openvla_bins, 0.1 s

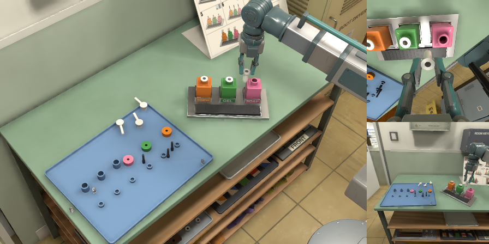R 205 -171 1456, -1 63 77, 100 5 -2, 23. Base. Camera 1184, 1 -63 -77

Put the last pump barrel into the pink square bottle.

133 128 132 128 128 128 51 128 128 128
